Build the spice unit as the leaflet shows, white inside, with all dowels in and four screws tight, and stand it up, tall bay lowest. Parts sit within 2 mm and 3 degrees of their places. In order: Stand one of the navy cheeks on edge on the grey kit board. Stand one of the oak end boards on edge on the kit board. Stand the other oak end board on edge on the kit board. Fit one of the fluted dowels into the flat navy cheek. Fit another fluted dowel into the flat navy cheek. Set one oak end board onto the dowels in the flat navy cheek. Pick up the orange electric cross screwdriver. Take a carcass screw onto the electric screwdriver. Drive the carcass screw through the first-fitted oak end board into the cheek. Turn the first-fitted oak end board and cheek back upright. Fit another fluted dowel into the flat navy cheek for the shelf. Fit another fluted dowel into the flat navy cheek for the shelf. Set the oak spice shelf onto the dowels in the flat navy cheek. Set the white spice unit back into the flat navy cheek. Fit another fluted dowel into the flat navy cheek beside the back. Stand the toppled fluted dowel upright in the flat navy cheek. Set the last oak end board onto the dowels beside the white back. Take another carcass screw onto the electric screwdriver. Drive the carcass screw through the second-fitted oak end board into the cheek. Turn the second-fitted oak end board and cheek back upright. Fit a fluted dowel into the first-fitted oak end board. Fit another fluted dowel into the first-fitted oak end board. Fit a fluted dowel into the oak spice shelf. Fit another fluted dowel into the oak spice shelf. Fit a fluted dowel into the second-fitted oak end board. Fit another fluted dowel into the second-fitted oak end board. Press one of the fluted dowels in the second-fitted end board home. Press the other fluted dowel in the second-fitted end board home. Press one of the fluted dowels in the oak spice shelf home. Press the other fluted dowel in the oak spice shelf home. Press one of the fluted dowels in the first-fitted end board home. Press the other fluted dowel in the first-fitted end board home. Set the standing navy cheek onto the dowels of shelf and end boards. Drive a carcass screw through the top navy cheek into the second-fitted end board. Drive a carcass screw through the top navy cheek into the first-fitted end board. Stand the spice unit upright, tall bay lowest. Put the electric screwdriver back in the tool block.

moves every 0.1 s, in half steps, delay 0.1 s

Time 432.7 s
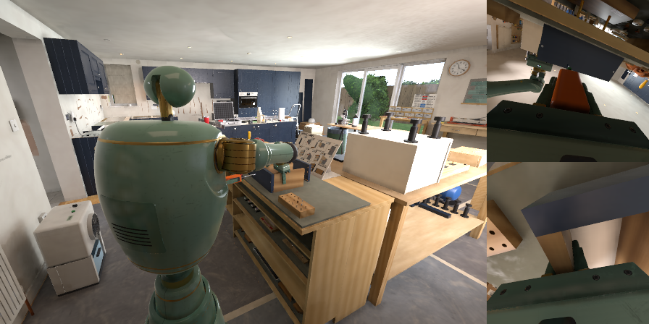C519 R561631532515599506463500593018e546561459 L486619530586501551450515585042e370596495

L411436628475462480500
L405430620476462476500
L402426611476462474500e463464513
L394420605478462472500
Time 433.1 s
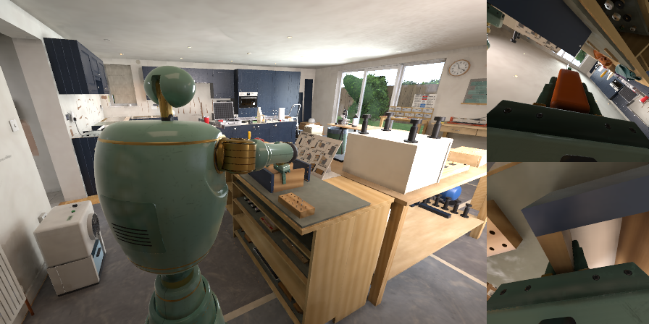C519 R561630532515599506463500593018e546561459 L467605558569502572433538563042e361590497

L391418595478462470500
L386416584478462466500
L378412578479460462500
L373408567481460459500e464464501
